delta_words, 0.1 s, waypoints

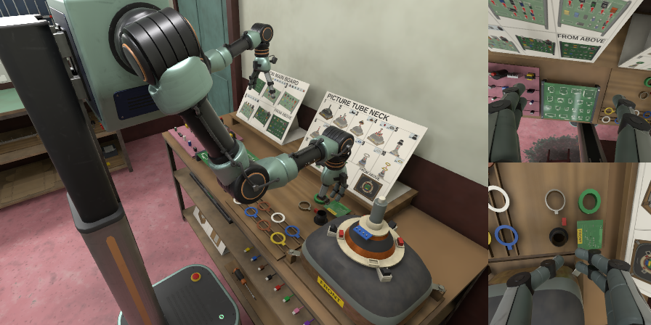R 264 640 716, 8 99 9, 84 -12 53, 16, tips 0 -17 145, 12 16 146, -12 16 146. L 60 437 1213, 0 100 0, 58 0 -81, 126, tips 0 75 145, 12 -74 147, -12 -74 147. Base. Camera 760, -2 56 83, 100 4 0

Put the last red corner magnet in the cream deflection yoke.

R left 31 down 43 away 42 tipaway 1 ccw 26 close 1t500500500i500500500m500500500 L tipaway 0 B500501500
